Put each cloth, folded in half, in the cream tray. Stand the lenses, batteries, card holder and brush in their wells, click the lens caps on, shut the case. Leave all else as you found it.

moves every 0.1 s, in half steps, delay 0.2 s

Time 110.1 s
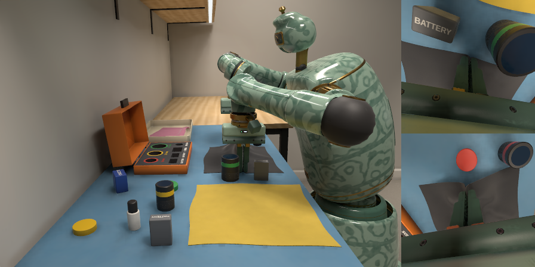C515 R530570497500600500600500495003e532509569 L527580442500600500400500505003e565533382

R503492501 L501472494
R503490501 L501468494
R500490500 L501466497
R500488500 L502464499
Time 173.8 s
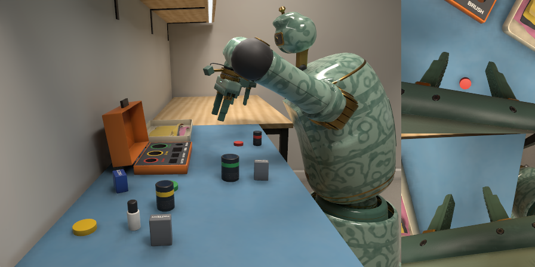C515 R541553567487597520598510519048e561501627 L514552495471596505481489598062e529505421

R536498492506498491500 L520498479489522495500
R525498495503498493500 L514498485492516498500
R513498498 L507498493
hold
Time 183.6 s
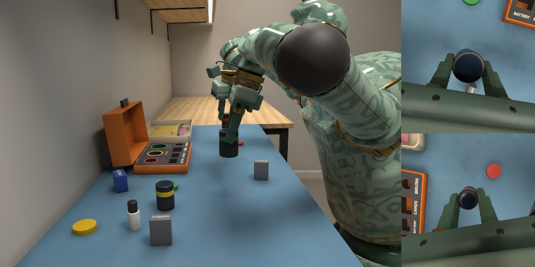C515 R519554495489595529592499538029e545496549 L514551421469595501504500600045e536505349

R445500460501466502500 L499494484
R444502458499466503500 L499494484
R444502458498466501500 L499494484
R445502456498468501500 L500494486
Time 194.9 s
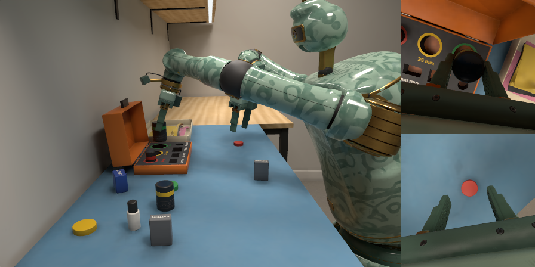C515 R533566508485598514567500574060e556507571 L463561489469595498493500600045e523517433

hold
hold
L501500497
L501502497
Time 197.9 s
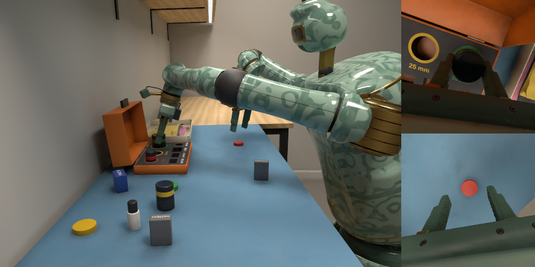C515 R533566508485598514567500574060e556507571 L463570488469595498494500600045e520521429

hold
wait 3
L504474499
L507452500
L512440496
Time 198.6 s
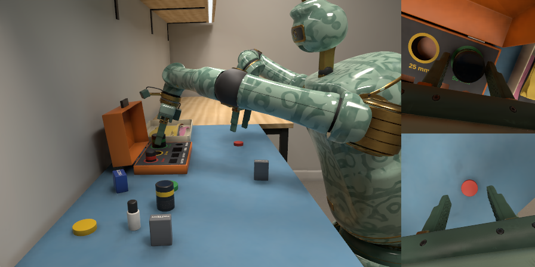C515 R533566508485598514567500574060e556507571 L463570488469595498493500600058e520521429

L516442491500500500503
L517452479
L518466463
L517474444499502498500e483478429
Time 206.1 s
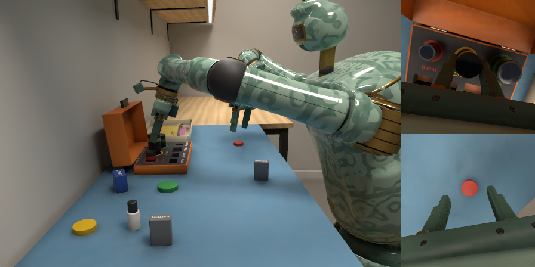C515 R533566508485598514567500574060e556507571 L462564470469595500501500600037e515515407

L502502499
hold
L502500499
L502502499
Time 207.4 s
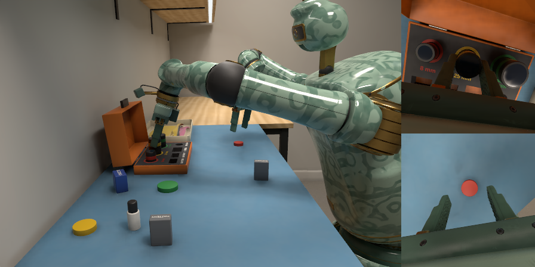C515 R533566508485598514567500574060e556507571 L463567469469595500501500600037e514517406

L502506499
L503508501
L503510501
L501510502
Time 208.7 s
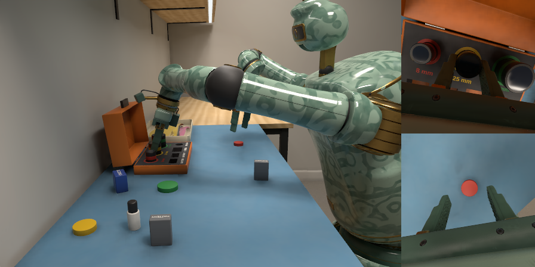C515 R533566508485598514567500574060e556507571 L462571469469595500501500600037e514519406

hold
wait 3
L504472499
L509446499500500500504
L513436494502494499500
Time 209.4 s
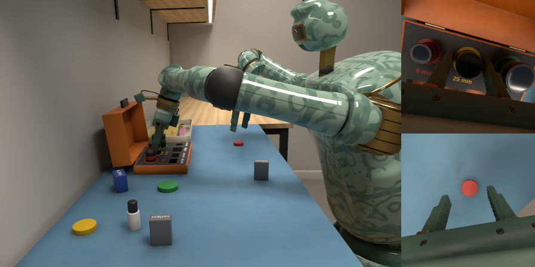C515 R533566508485598514567500574060e556507571 L462571469469595500500500600050e514519406

L515442487503488498504
L517456471505480497500e505480475
L518470456507472495500
L517478437507468493500
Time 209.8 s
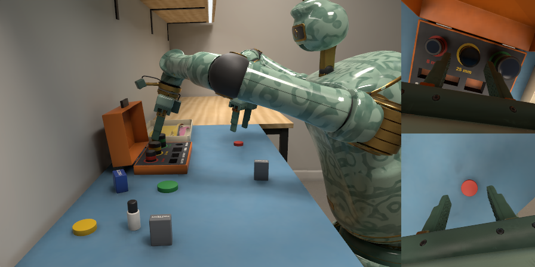C515 R533566508485598514567500574060e556507571 L465559468470595500496498600055e516512405

L517480423509468492500
L517482408509468492500
L515484399508468494500
L514488393507468493500
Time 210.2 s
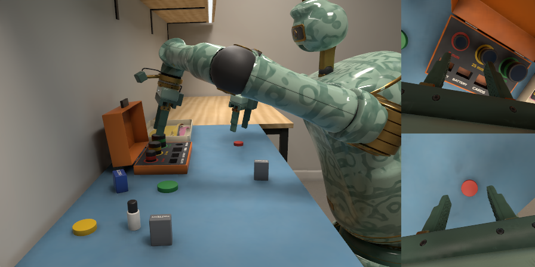C515 R533566508485598514567500574060e556507571 L468554455474597500475494596055e516509393

L512490392507468493503
L512492392509468492500
L514494393509468492500
L513496403507468493500
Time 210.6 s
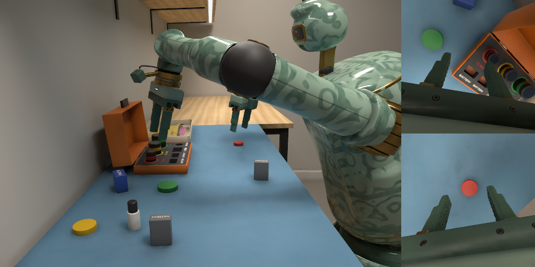C515 R533566508485598514567500574060e556507571 L471551433479598500452490587058e520509373

L512496412505466494500
L511498414504466492500e527514447
L512500416503468493500
L513502413503468493500
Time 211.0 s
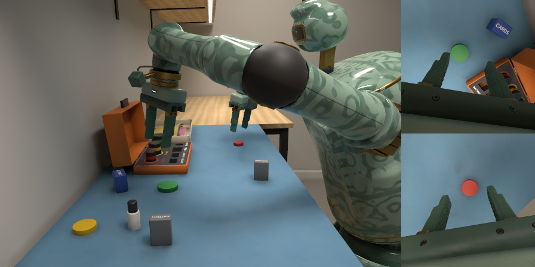C515 R533566508485598514567500574060e556507571 L474550413483599501432488572058e527511357

L515500412501466494500
L513500410501466494500
L513504413500466493500
L511504417500466493500
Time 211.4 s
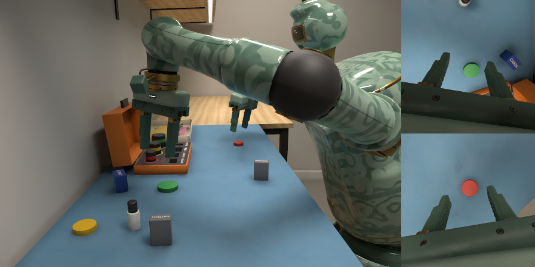C515 R533566508485598514567500574060e556507571 L476551394488599500416490553058e534513346

L511504422501468494500
L511506429501468494500
L510508437501466494500
L509510450501466494500
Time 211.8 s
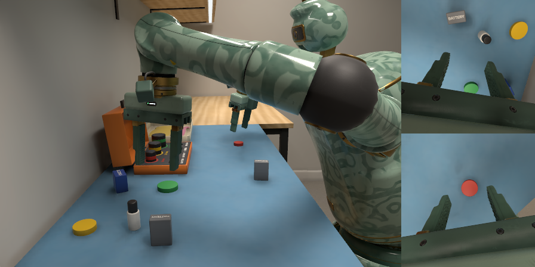C515 R533566508485598514567500574060e556507571 L479552376493600499405494531058e541516339

L507512461501468494500
L505518475501472494500
L504528488502478496500
L502538496501488497500
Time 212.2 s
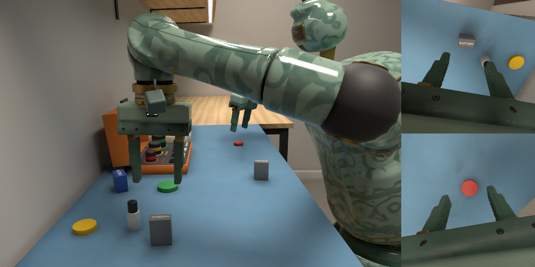C515 R533566508485598514567500574060e556507571 L480554365498600499400498507058e544518335

L502542499500496500500
L501528502
hold
hold
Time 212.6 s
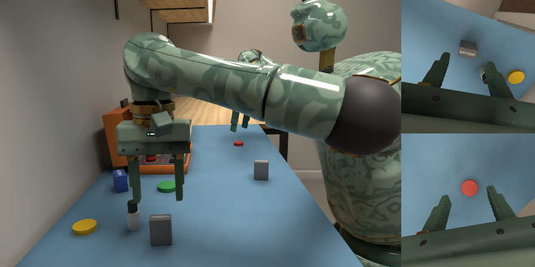C515 R533566508485598514567500574060e556507571 L481562363500600500400500496058e544522334

L502498499
L502502499
L502510499
L502520499500500500495
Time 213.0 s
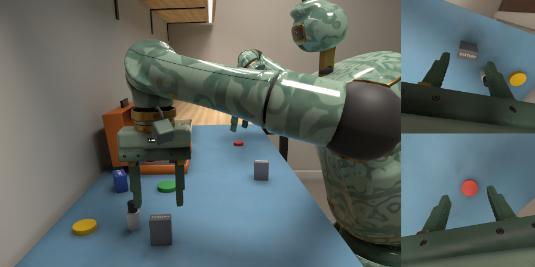C515 R533566508485598514567500574060e556507571 L481563363500600500400500496058e545522333

L502530499500502500500
L502536499
L502532499
L502522499
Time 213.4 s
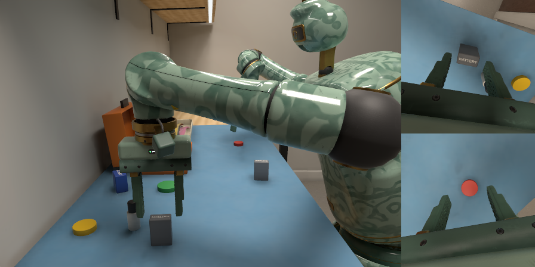C515 R533566508485598514567500574060e556507571 L481569363500600500400500497053e545524333

hold
hold
hold
L500500500500500500467
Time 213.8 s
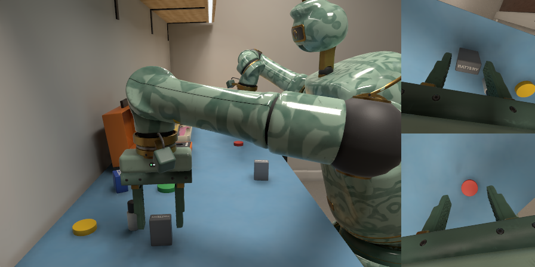C515 R533566508485598514567500574060e556507571 L481573362500600500400500497053e545527332

hold
hold
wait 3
L501472502
L502446503500502500500
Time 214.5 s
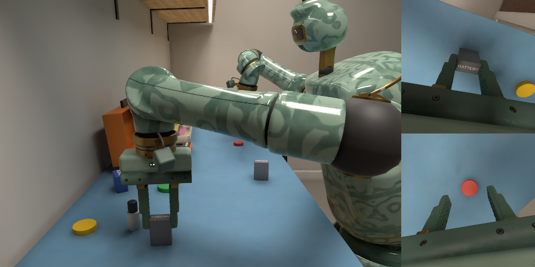C515 R533566508485598514567500574060e556507571 L481573362500600500400500497035e545527332

L503438508500508500500
L500446514500514500500
L499460523500522500500
L500474532500530500500
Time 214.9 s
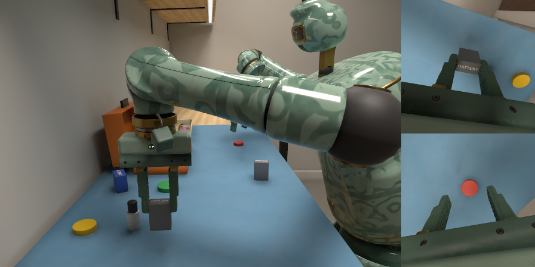C515 R533566508485598514567500574060e556507571 L481564363500600500400500499035e545523333

L500480539499532498500
L500482546499532498500
L499486552500534500500
L498488557501534502500
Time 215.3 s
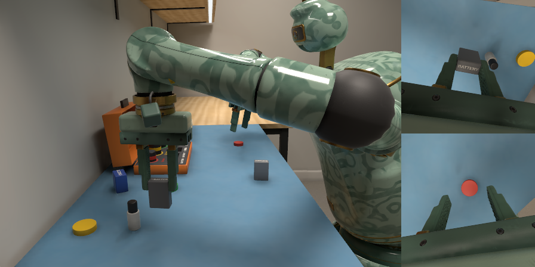C515 R533566508485598514567500574060e556507571 L480558370500600500402500519035e542519336

L499488562500534500500
L500490563500534500500
L498492564500534500500
L498494564502534499500
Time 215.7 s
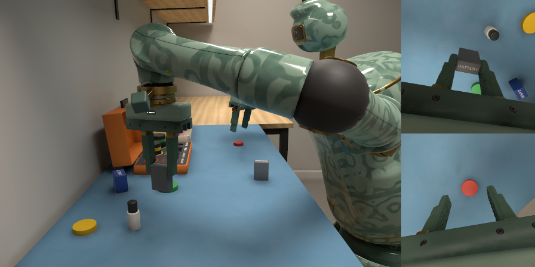C515 R533566508485598514567500574060e556507571 L480555382500600500410500543035e537516342

L500496563502534499500
L500496563500534500500
L499496562500534500500
L501498560500534500500
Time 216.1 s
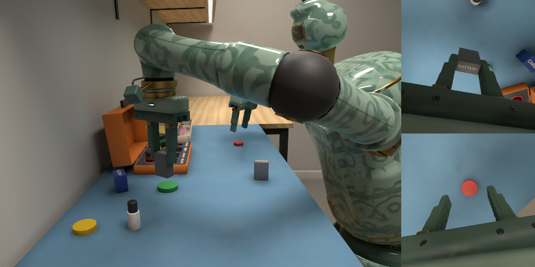C515 R533566508485598514567500574060e556507571 L479554396500600500424500565035e532513349

L501500560500532500500
L500500563500534500500
L501498565500534500500
L501498565501534502500
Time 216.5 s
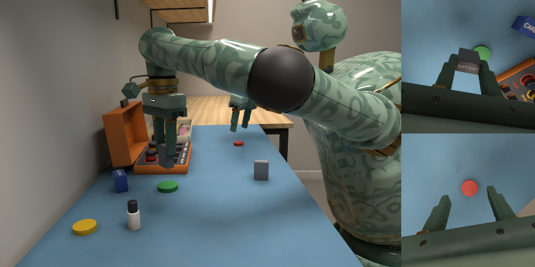C515 R533566508485598514567500574060e556507571 L479554409500600499443501582035e527511357

L502500567501534502500
L502500567500532500500
L501500568500532500500
L501502568502534499500
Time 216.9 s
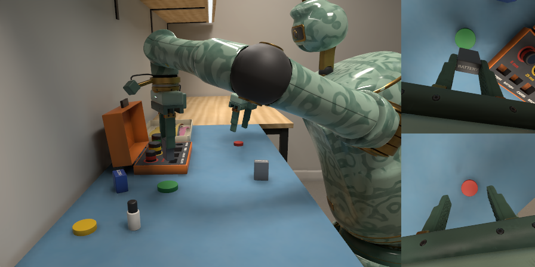C515 R533566508485598514567500574060e556507571 L479554423500600500466500594035e522510367

L501502568502534499500
L501504568500532500500
L500516566501526502500
L501532560501518502500
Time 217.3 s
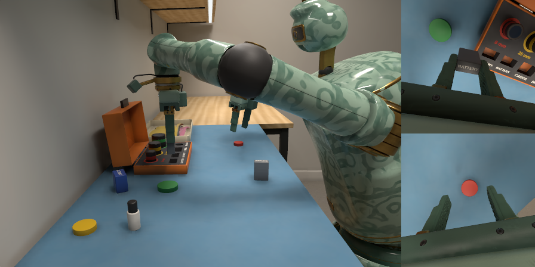C515 R533566508485598514567500574060e556507571 L479555438501600500490500599035e518509379

L501540536
L501538512
L502524499
L502506499500500500500
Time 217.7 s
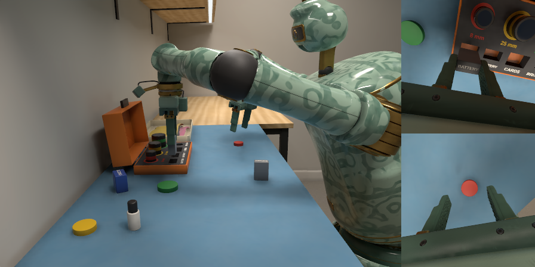C515 R533567508485598514567500574060e556507571 L478561450500600500504500600035e515512389

L502498499
L502498499
hold
hold
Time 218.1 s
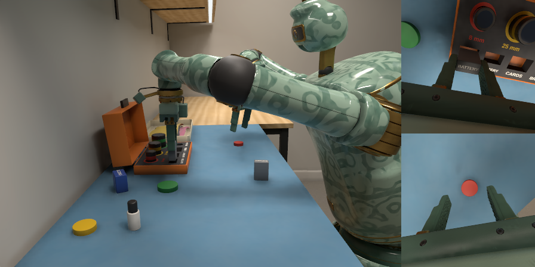C515 R533566508485598514567500574060e556507571 L478564450500600500504500600035e515514388

L503500501
hold
L500502500
L500502500
L500502500
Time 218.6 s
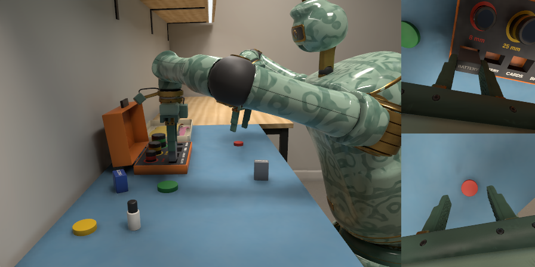C515 R533566508485598514567500574060e556507571 L479565450500600500504500600035e515514388

hold
L503502501
L503504501
L502508499
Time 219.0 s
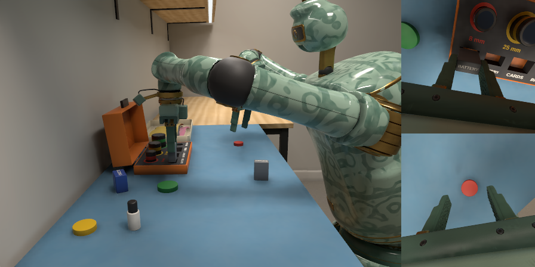C515 R533566508485598514567500574060e556507571 L478566450500600500504500600035e515515388

L500508500
L500506500
hold
hold
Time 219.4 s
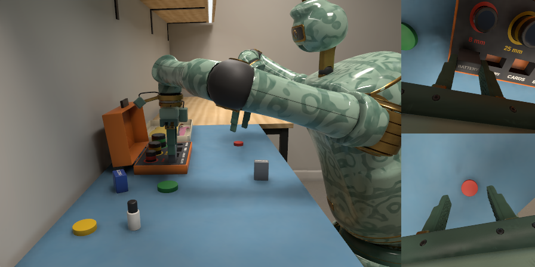C515 R533566508485598514567500574060e556507571 L478568450500600500504500600035e514516388

hold
L502500499
L502504499
L503506501
L503508501
L502510499
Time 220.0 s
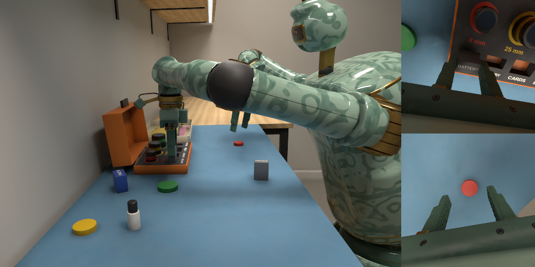C515 R533566508485598514567500574060e556507571 L478568450500600500504500600035e514516388

L502510499
L502508499
L502504499
hold
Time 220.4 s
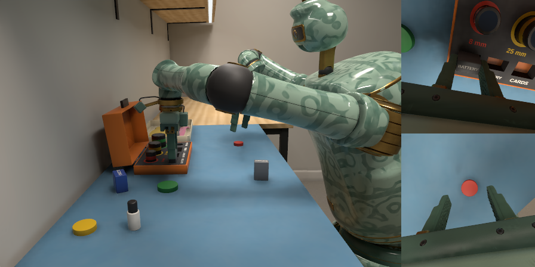C515 R533566508485598514567500574060e556507571 L478571450500600500504500600035e514518387

hold
L500502500500500500508
hold
L503500501500500500511
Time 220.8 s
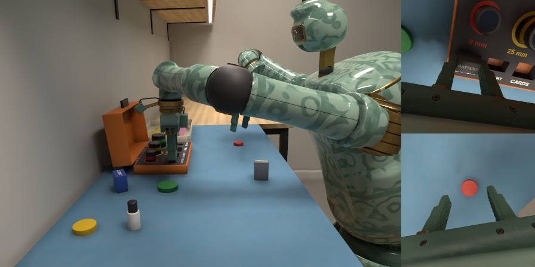C515 R533566508485598514567500574060e556507571 L478571450500600500504500600035e514518387

hold
hold
hold
L500498500
hold
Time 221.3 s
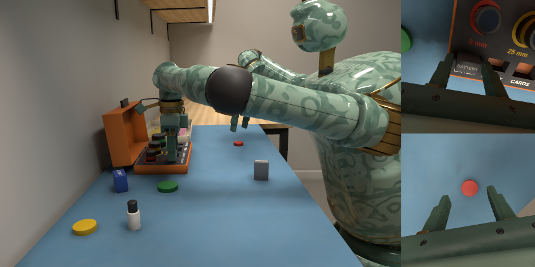C515 R533566508485598514567500574060e556507571 L479572450500600500504500600046e514518387

hold
hold
L502476499
L502454499
L504442499498502501500
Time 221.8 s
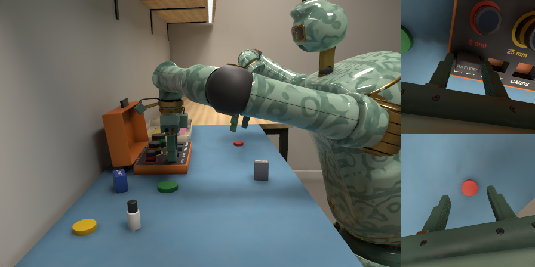C515 R533566508485598514567500574060e556507571 L478572450500600500504500600046e514518387

L509446496
L528458488500502500500
L552470476500504500500e510490459
L572476467500506500500e513492445
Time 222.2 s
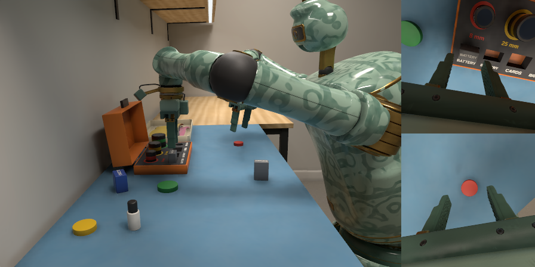C515 R533566508485598514567500574060e556507571 L479561450500600500505500600046e516512388

L587480464499506498497
L595486461499504498500
L598490462500504500500
L594496464501504497500
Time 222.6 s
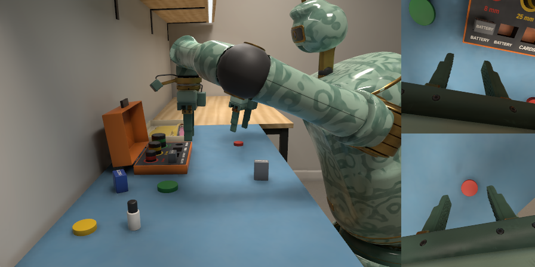C515 R533567508485598514567500574060e556507571 L493556444499600500508500600043e519509377

L592500468501504497500
L596502467499506498500
L601504467499506498500
L596508470499506498500
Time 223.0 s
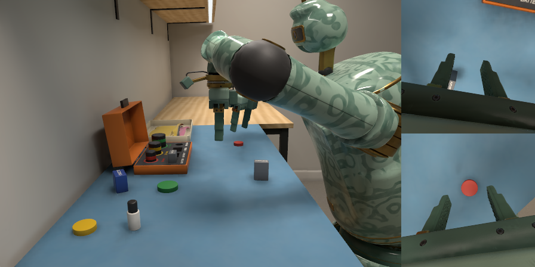C515 R533566508485598514567500574060e556507571 L513554436499600501511500599043e523509366

L584512474
L559516483501504497500
L536522489501504497500
L517532496
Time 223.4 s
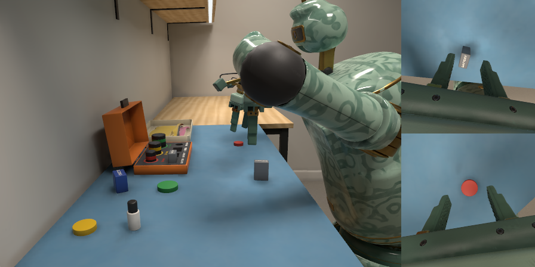C515 R533566508485598514567500574060e556507571 L533556430499600500515500599043e526510360

L506536498
L503524501
hold
hold
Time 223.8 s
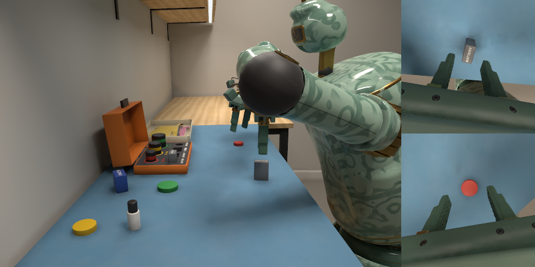C515 R533566508485598514567500574060e556507571 L537562429500600500517500599043e524514359

hold
L500510500
L500520500500500500494
L502530499
